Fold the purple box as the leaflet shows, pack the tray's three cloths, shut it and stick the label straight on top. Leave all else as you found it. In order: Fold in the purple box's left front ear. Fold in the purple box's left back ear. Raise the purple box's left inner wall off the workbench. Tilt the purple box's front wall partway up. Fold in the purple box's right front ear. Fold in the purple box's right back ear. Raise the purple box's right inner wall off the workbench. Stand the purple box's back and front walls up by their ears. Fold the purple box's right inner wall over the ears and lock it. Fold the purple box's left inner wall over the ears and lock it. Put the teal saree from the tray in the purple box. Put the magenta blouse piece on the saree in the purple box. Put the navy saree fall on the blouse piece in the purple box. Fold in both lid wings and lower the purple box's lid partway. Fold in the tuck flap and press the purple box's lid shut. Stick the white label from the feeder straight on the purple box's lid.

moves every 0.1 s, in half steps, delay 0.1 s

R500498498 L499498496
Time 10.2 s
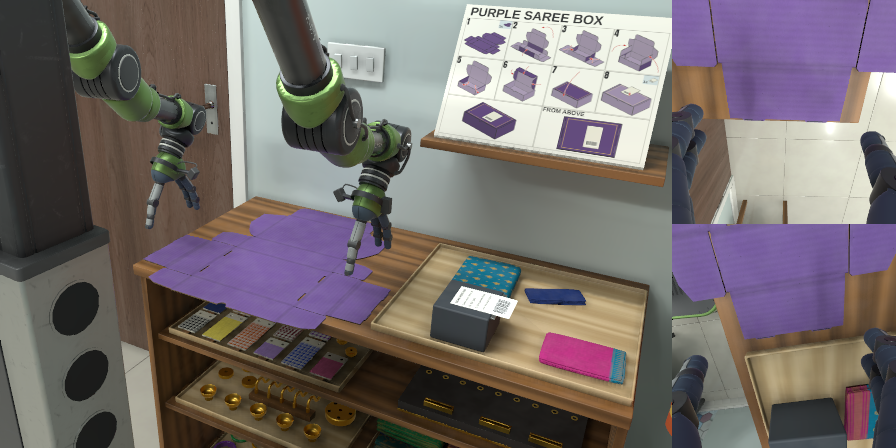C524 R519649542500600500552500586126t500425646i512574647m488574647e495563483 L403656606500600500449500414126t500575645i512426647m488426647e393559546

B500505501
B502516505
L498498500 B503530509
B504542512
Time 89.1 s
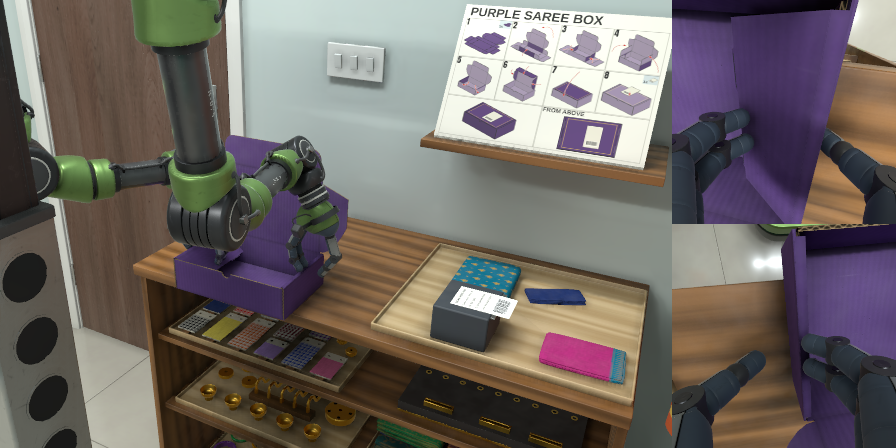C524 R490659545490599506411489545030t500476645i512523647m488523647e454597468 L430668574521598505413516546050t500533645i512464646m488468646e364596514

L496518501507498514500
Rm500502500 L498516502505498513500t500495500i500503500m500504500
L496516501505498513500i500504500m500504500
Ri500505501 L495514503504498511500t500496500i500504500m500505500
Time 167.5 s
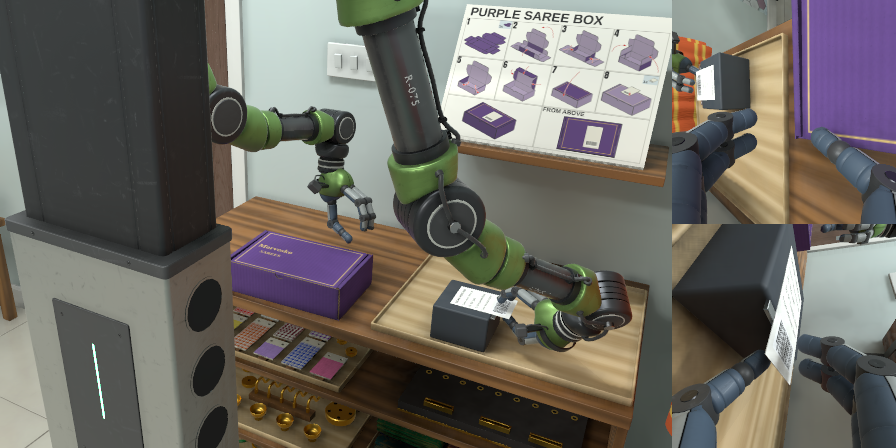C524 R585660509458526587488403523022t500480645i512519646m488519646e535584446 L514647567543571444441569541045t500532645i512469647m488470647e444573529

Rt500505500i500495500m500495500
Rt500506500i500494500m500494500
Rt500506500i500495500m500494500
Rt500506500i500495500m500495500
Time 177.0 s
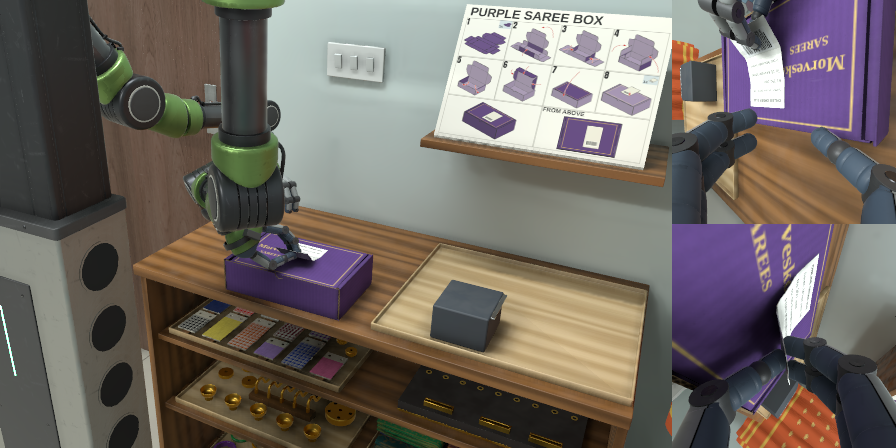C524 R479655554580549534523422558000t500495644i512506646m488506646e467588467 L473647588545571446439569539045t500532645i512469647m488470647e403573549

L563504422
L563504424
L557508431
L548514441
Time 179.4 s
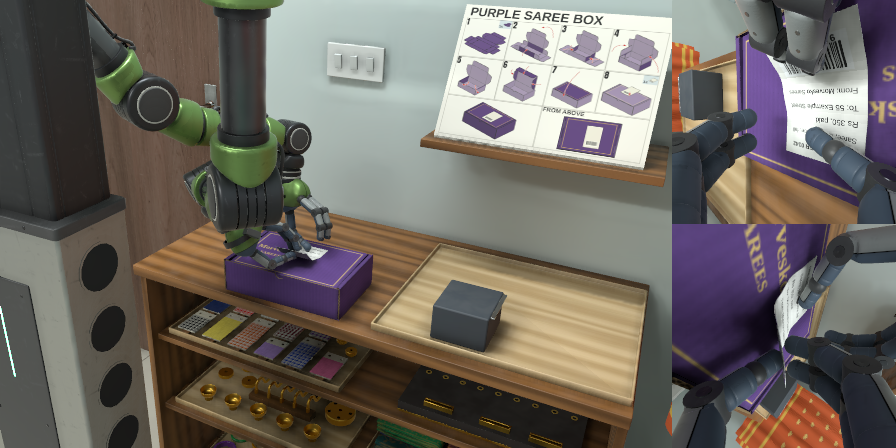C524 R479654554580549534523422557006t500488644i512512646m488512646e467588468 L491654568545571446439569539041t500527645i512469647m488470647e412572543

R503494503t500491501 Lt500523502
R503494503t500493501 Lt500524502
R502496500t500496501
R499498494t500498501i500501500 Lt500525501
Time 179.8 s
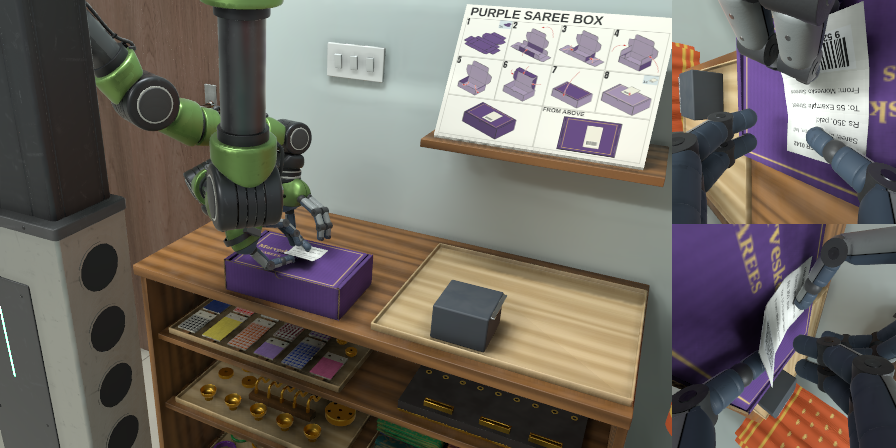C524 R479653555580549534524422557020t500479645i512516646m488516646e467588468 L491654568545571446439569539041t500528645i512469647m488470647e412572543

R498498489t500500501 Lt500526501
R497500487t500501501 Lt500526501
R495500485t500502500 Lt500527501
R494500482t500502500
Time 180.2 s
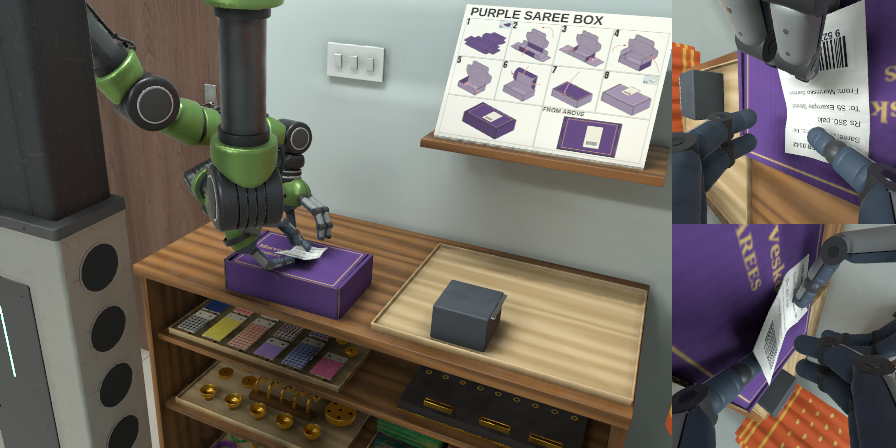C524 R479653554580549534523421557021t500478646i512517646m488517646e467588468 L491653568545571446439569539042t500529645i512469647m488470647e412572543

R491498477t500502499 Lt500528501
R486498470t500502499 Lt500528500
R484498463 Lt500529500
R481498459 Lt500529500
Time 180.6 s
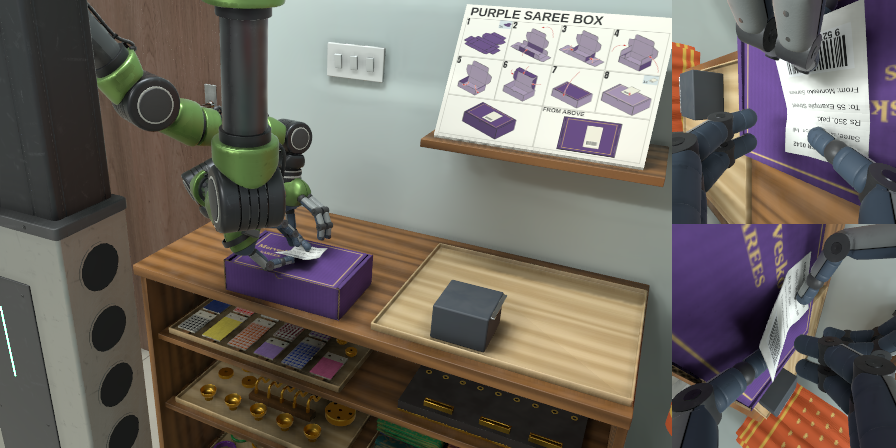C524 R478653552580549534523421557019t500481646i512517646m488517646e468588465 L491653568545571446439569539043t500530645i512469647m488470647e412572543

R484498463t500501499
Rt500501499 Lt500528500
Rt500501499 Lt500524501
hold
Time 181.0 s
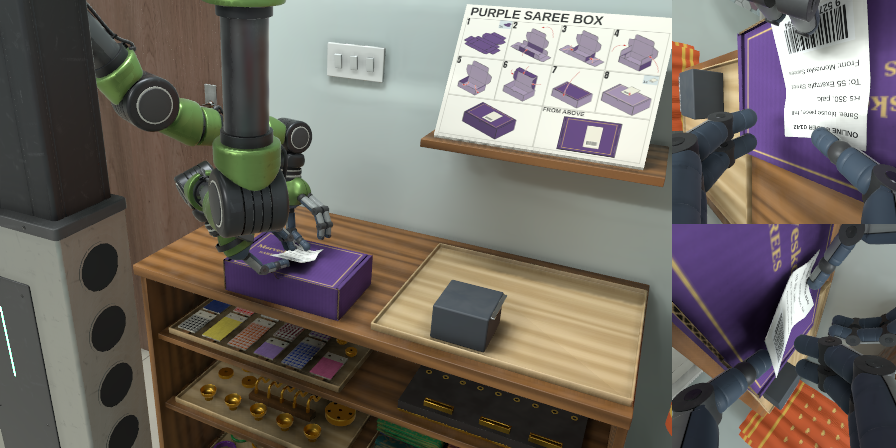C524 R476653547580549534523421557018t500482645i512517646m488517646e469588463 L491653568545571446439569539045t500532645i512469647m488470647e412572543

hold
Rt500499500 Lt500523501
hold
hold
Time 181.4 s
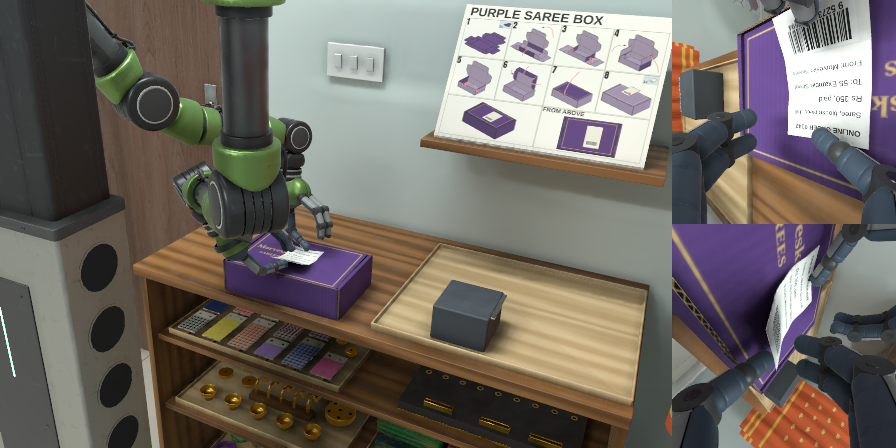C524 R475653547580549534523422557017t500483645i512517646m488517646e469588463 L491653568545571446439569540045t500532645i512469647m488470647e412572543

R500500502
hold
Lt500523502
hold
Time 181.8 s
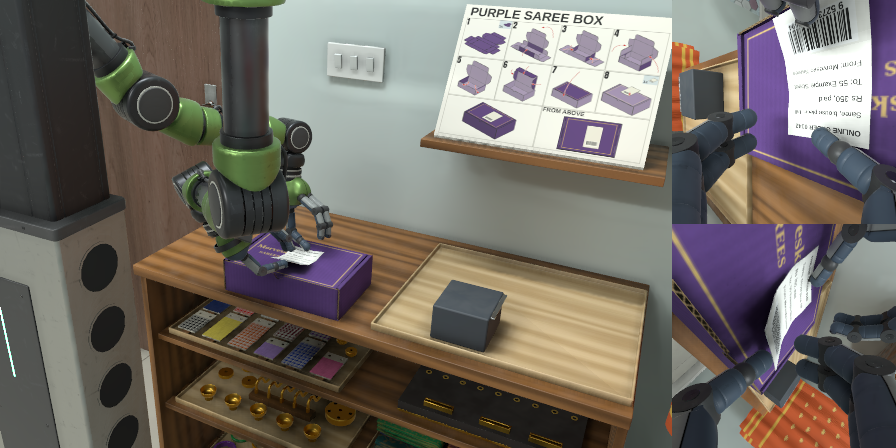C524 R475653547580549534523422557018t500482645i512517646m488517646e469588463 L491653568545571446439569540045t500532645i512469647m488470647e412572543

hold
L495508495
R502500500 L495496493
L495486493
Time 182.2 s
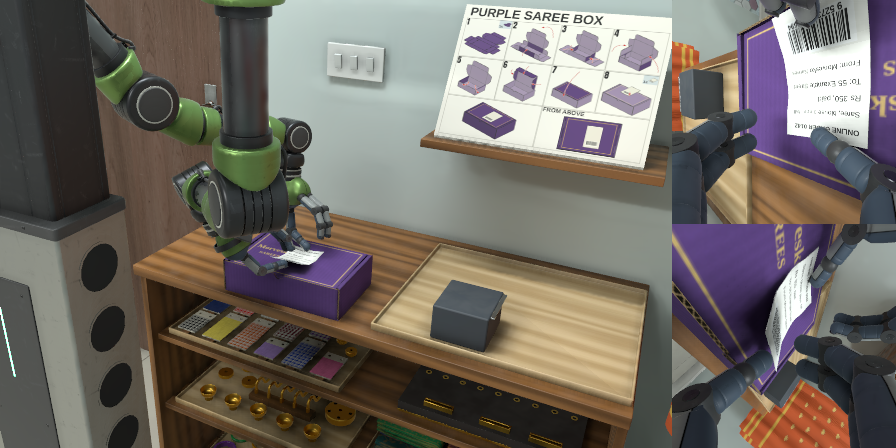C524 R475653547580549534523422557018t500482645i512517646m488517646e469588463 L491653569545571446439569540045t500532646i512469647m488470647e412572543

L492482492
L489486493t500518500
Lt500513499
L493498496t500507499
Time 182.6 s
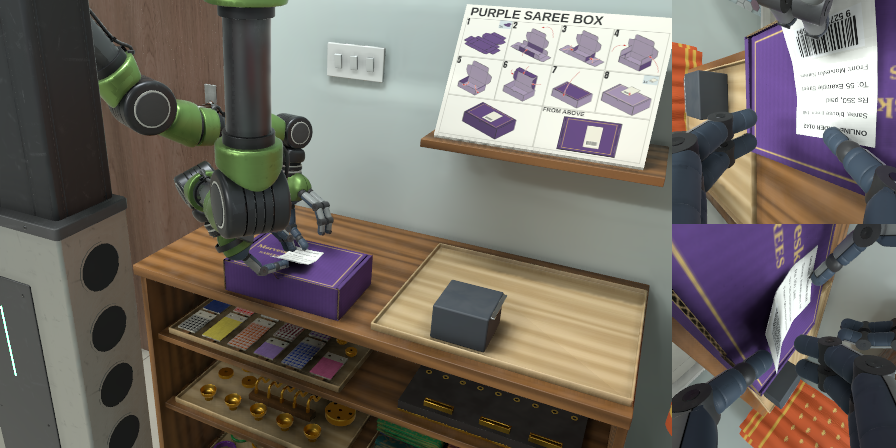C524 R476653547580549534524422557018t500482645i512517646m488517646e469588463 L491650568545571446439569540057t500544648i512469647m488470647e410573541

Lt500502499
Lt500498499
Lt500495500
Lt500492500
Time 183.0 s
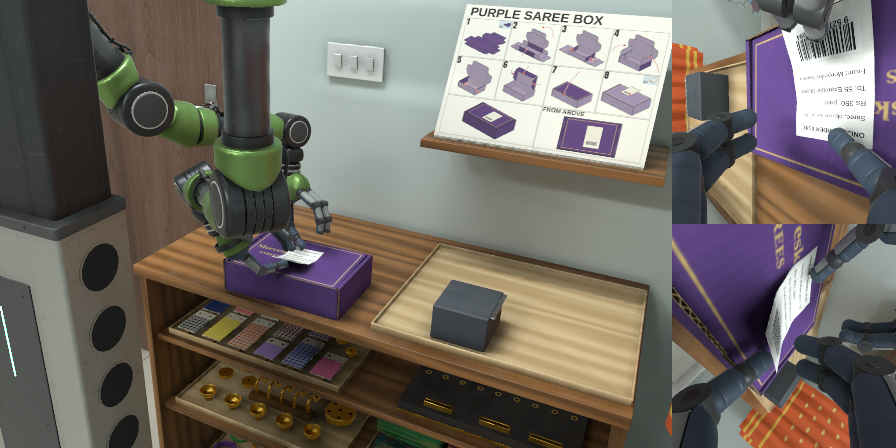C524 R476653547580549534523422557018t500482645i512517646m488517646e469588463 L490650568545571446439569539060t500546647i512469647m488470647e409574541

Lt500489499
Lt500489499
hold
hold
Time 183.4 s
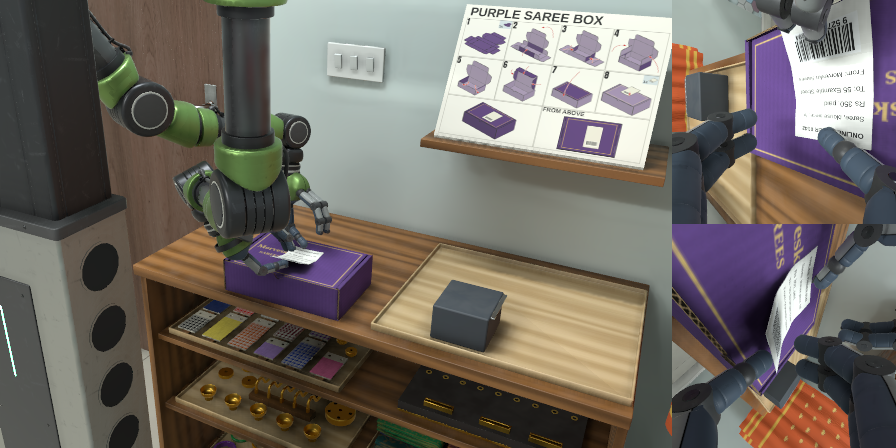C524 R476653547580549534524422557018t500482645i512517646m488517646e469588463 L490650568545571445439569539049t500536646i512469647m488470647e409574541

R500502502
R501504506
R502504509
R502504509
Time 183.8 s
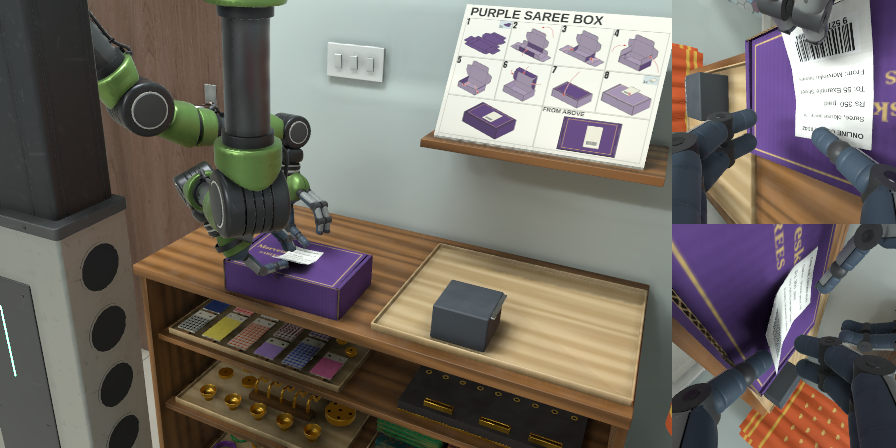C524 R476653548580549534524422557018t500482645i512517646m488517646e469588463 L490650568545571445439569539046t500532646i512469647m488470647e409574541

R502504509
R502504509
R501504506
hold
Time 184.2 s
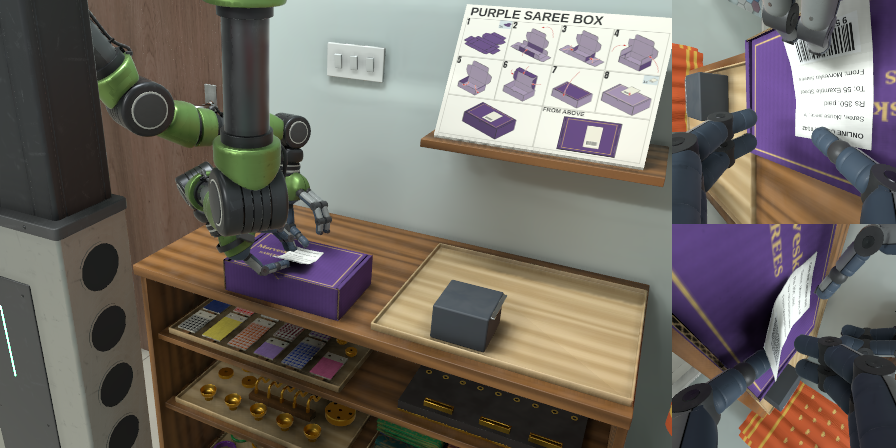C524 R476654549580549534523422557018t500482645i512517646m488517646e468588464 L490650568545571445439569539046t500532646i512469647m488470647e409574541

hold
hold
hold
hold
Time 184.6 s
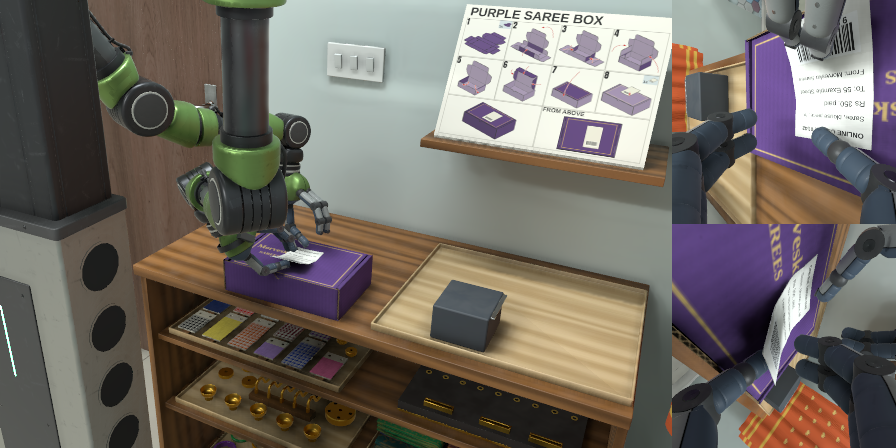C524 R476654550580549534524422557018t500482645i512517646m488517646e468588465 L490650568545571445439569539046t500532646i512469647m488470647e409574541

R498498498
hold
hold
hold
L488498473
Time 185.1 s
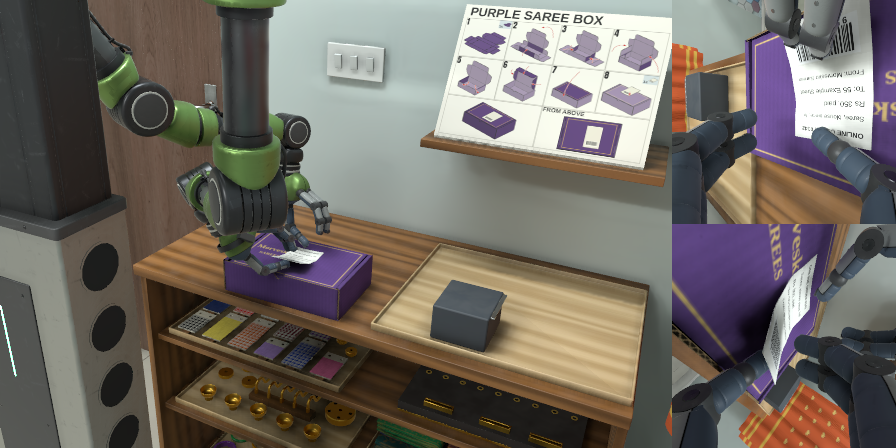C524 R476654550580549534524422557018t500482645i512517646m488517646e468588465 L490650568545571445439569539046t500532646i512469647m488470647e409574541

L477498448
L473506438
L476514445
L486524464
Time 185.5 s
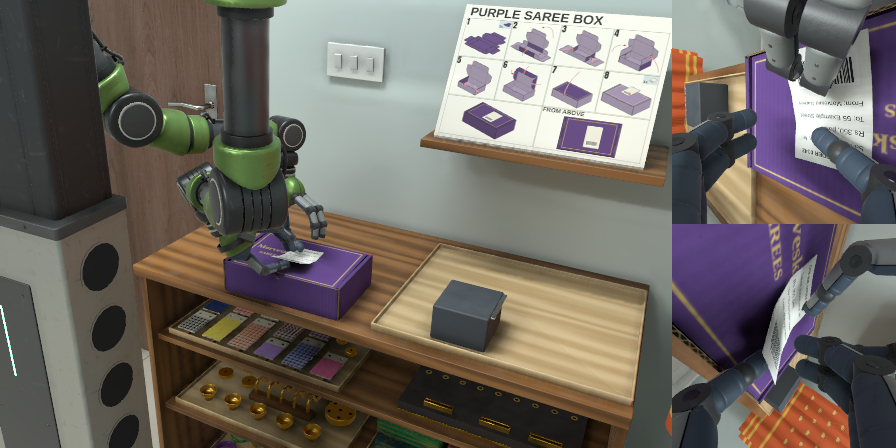C524 R476654550580549534524422557018t500482645i512517646m488517646e468588465 L487650561545571446439569539046t500532646i512469647m488470647e405577536

L492530480
L496526491
R498500498
R494500488
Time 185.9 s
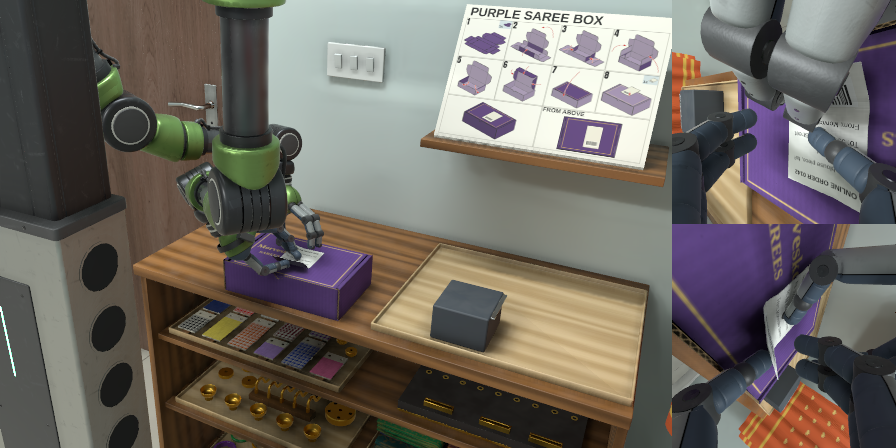C524 R476654550580549534523422557018t500482645i512517646m488517646e468588465 L486654558545571446439569539042t500528645i512469647m488470647e403579534

R491498477 Lt500505501
R488498471 Lt500506501
R488498471 Lt500508502
R491500477 Lt500509502
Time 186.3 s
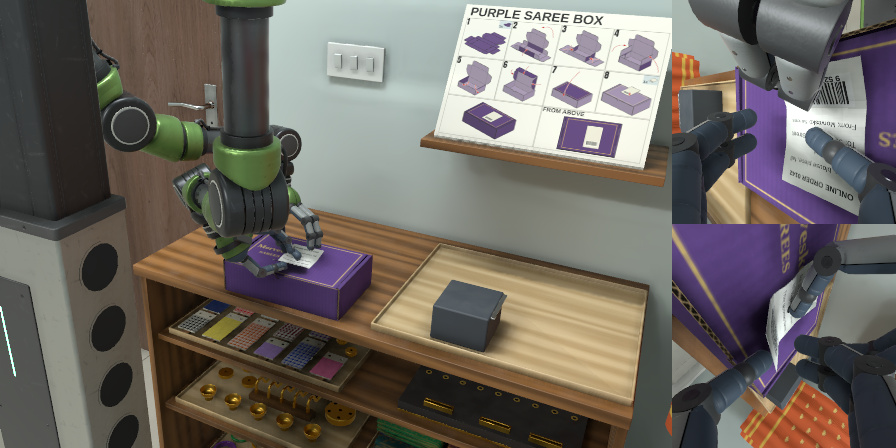C524 R475654547580549534523422557018t500482645i512517646m488517646e469588463 L486654558545571446439569539040t500527644i512469647m488470647e403579534

Lt500510502
Lt500510502
Lt500511502
Lt500512502
Lt500513502
R498490483 Lt500514502
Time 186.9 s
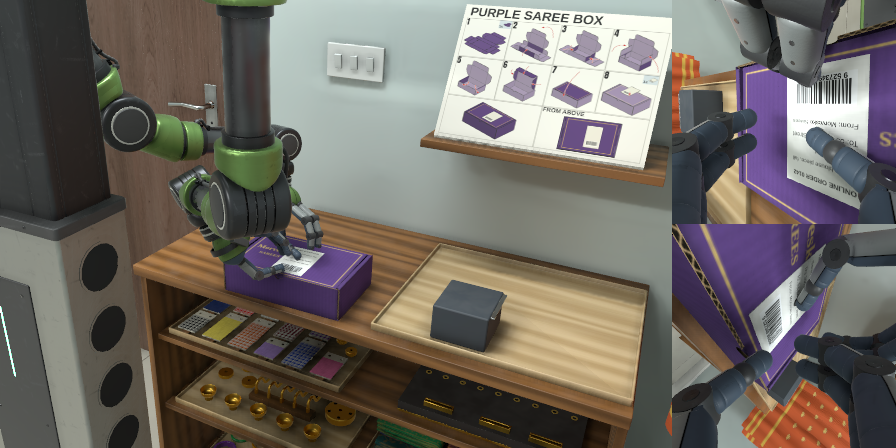C524 R474654545580549534523422557018t500482645i512517646m488517646e470588462 L486654558545571446439569539041t500527645i512469647m488470647e403579534

R495474458 L499510496t500514502
R514462440503500503500t500491500i500509500m500510500 L499500496t500515502
R548462435508500508500t500487500i500513500m500514500 L497482493t500516502
R582466439513502513500 L487472475t500516502
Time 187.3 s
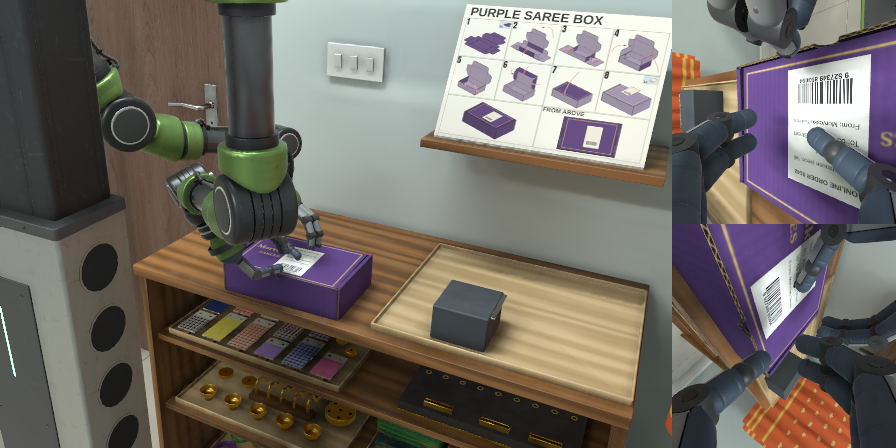C524 R474650539580549534524421557025t500478645i512520646m488520646e472588457 L486654558545571446439569539043t500529645i512469647m488470647e403579534

R601468443517502516500 L472474444t500514501
R605466446521502515500 L466488433
R604464448523500516500 L473506447t500498500
R604462448525500514500 L484520470t500490499
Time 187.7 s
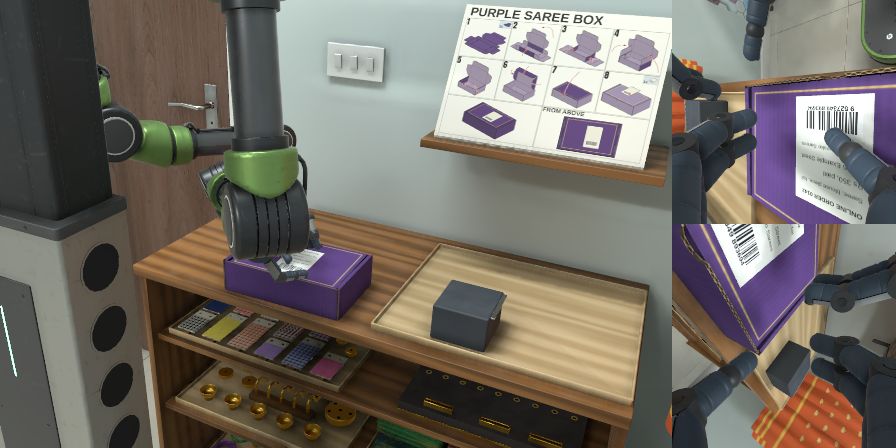C524 R490646530575553538532419549044t500469645i512530646m488530646e477585438 L482651550545571446439569539057t500544647i512469647m488470647e397582529

R604460448526502512500 L493532486t500488499
R602458450528504511500 L495532495t500490499
R598458449529504509500
R583462453525504506500
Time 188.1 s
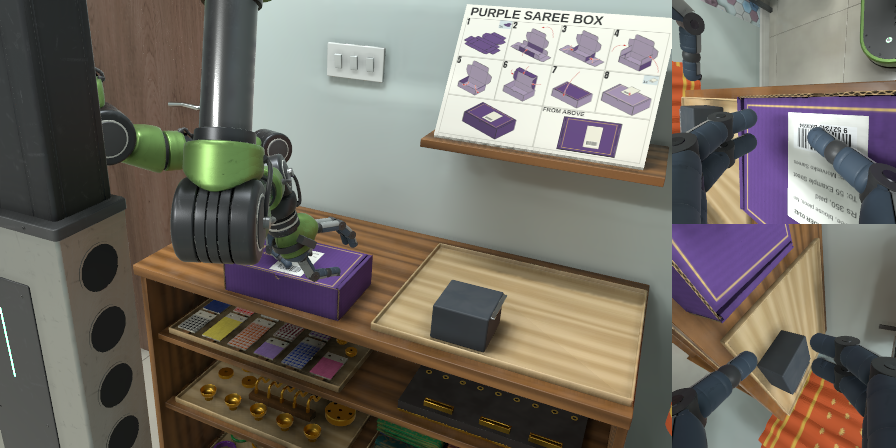C524 R507639522571554545540416537044t500469645i512530646m488530646e466578421 L481654548545571446439569539040t500527644i512469647m488470647e395583527

R555474467518504502500 Lt500505501
L500498498t500507502
L502480500t500509502
L506466510t500510502
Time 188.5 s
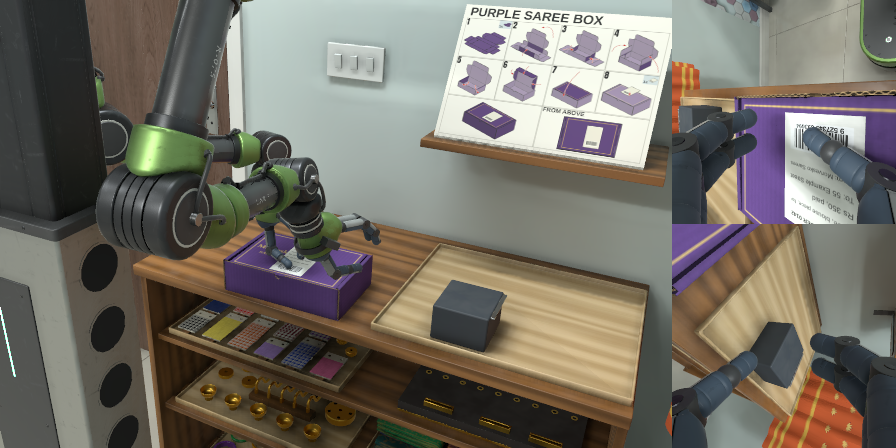C524 R515635517571550549542414528044t500469645i512530646m488530646e448574418 L481654548545571446439569539040t500527645i512469647m488470647e395583527

L515464532t500509501
R498498498 L527470560t500502500
L538484583t500499500
L539498587t500497500
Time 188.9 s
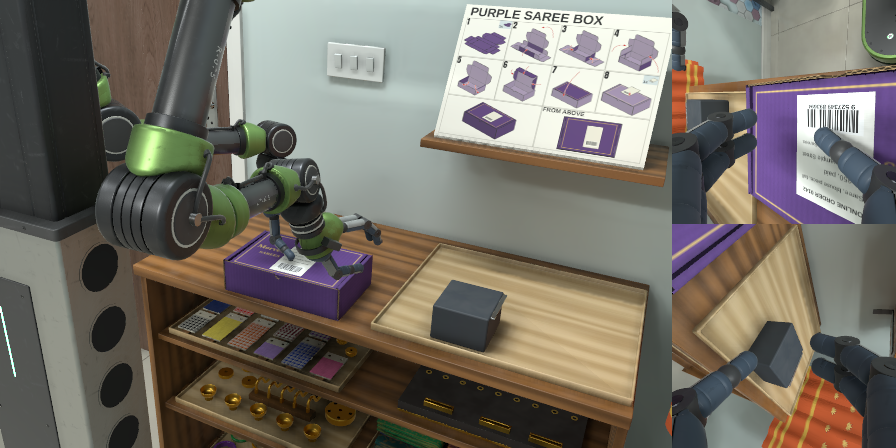C524 R516635517571550549542413528044t500469645i512530646m488530646e448574418 L484650554545571445439569539048t500534646i512469647m488470647e398582529

L529512568
L517522541
L506528518
L501528506
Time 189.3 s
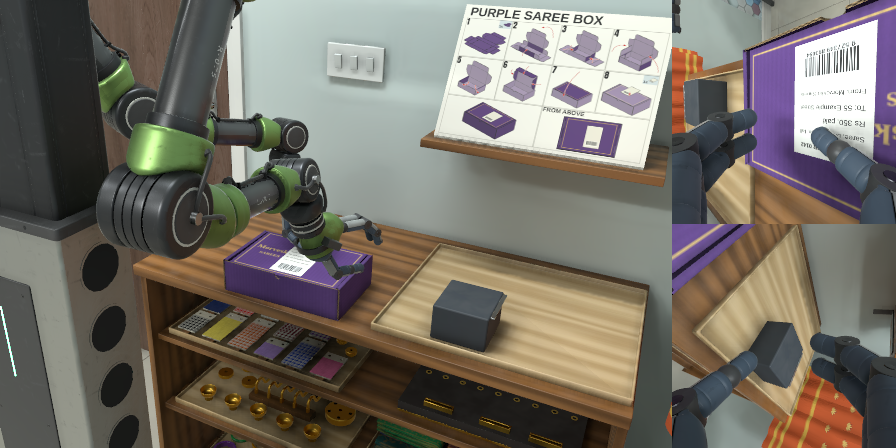C524 R516635517571550549542414528044t500469645i512530646m488530646e448574418 L489652564545570445439569539045t500532646i512469647m488470647e407576539

hold
hold
Lt500507501
Lt500509502
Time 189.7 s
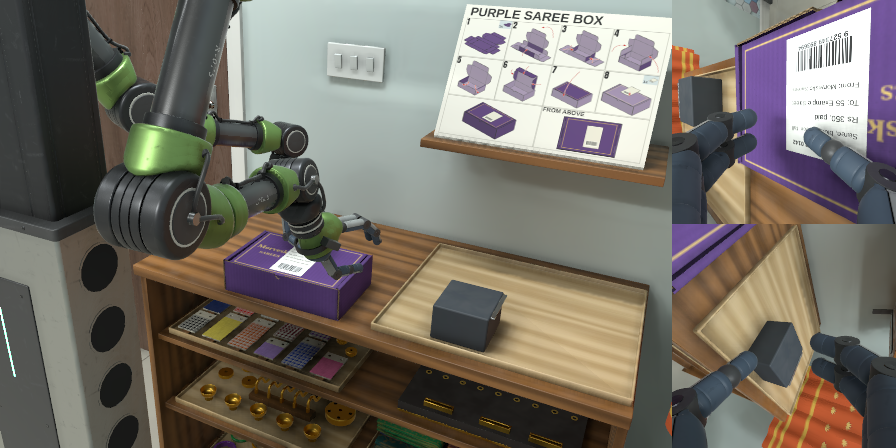C524 R515635517572550549542413528044t500469645i512530646m488530646e448574418 L489654565545571446439569539038t500525644i512469647m488470647e409574540

Lt500511502
Lt500512502
Lt500513502
Lt500515502
L498486498t500516502
R500500500 L494462501t500517503
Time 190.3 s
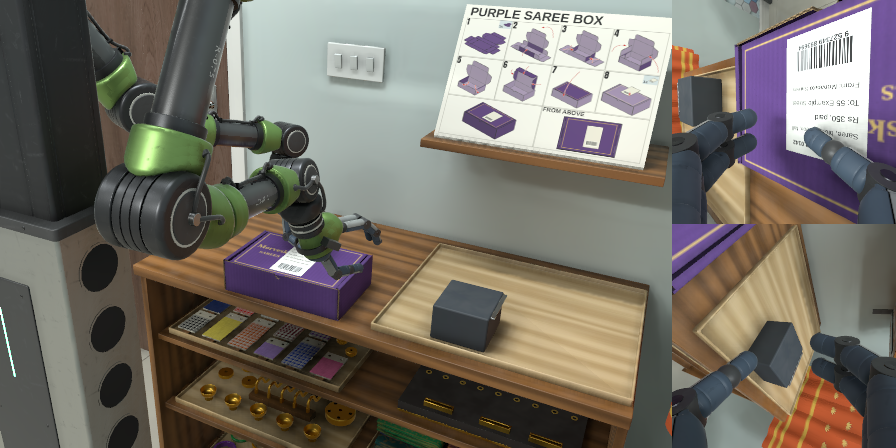C524 R515635516572550549542413528044t500469645i512530646m488530646e448574418 L489654565545571446439569539039t500526644i512469647m488470647e409574540

L472442508500496498500t500516502
L443434514503492497500
L411436521505486495500t500495500
L388444523508482494500t500490499
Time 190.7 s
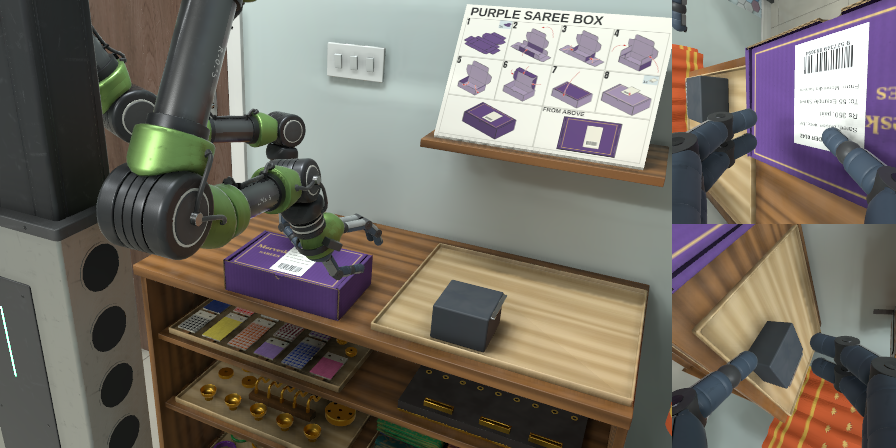C524 R516636517571550549542414528044t500469645i512530646m488530646e448574418 L486647566546571447439569539056t500542647i512469647m488470647e404578538

L377450527508480492500t500490499
L372454530508480492500
L372456532510480492500
L372456532510480492500t500499500
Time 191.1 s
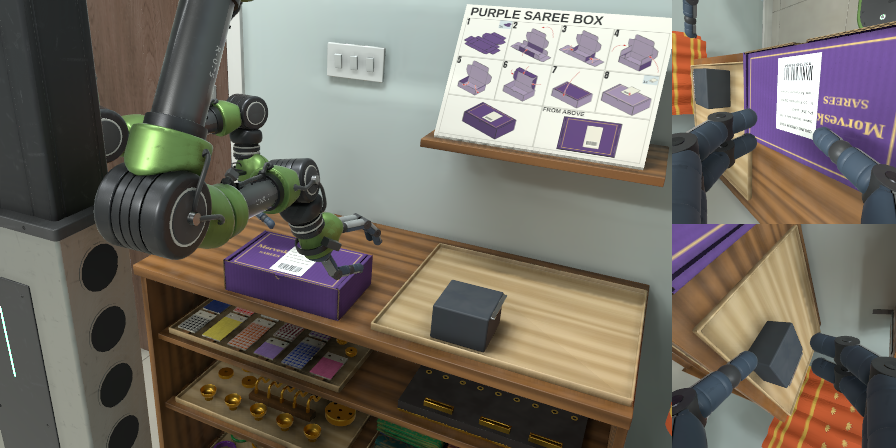C524 R515635517572550549542413528044t500469645i512530646m488530646e448574418 L468639571554571455437570535046t500533646i512469647m488470647e388585529

L370456530510480494500
L374458531510480494500
L403468521507484495500
L442480511
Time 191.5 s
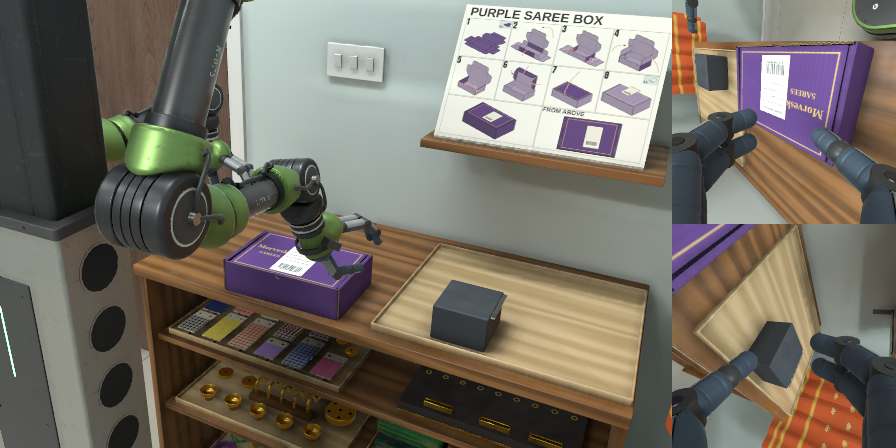C524 R516635517571550549542413528044t500469645i512530646m488530646e448574418 L448632577561571466437570532045t500532646i512469647m488470647e376588520

hold
hold
hold
hold
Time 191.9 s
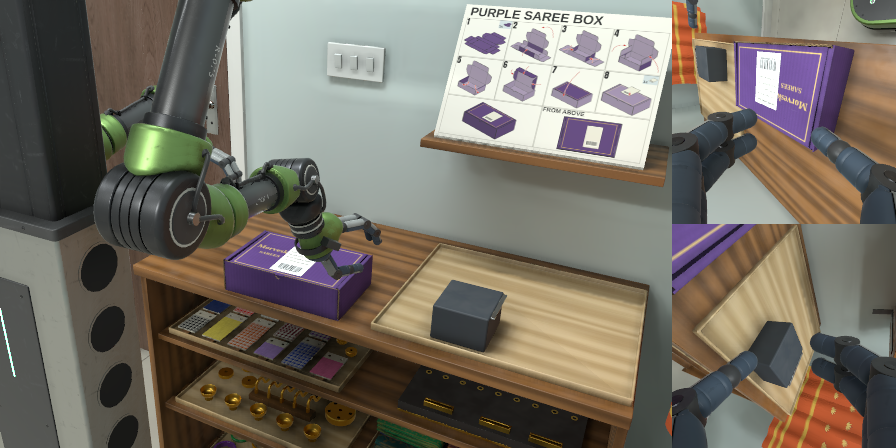C524 R515635517572550549542413528044t500469645i512530646m488530646e448574418 L441630579564571470436571531045t500532646i512469647m488470647e373588517

hold
hold
L500500500
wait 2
L500500500
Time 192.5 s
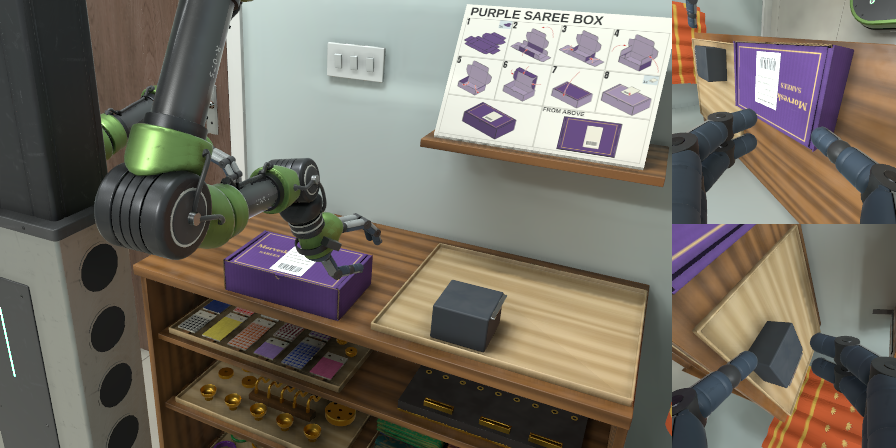C524 R515635517572550549542413528044t500469645i512530646m488530646e448574418 L441630579564571470436570531045t500532646i512469647m488470647e373588517

hold
hold
hold
hold
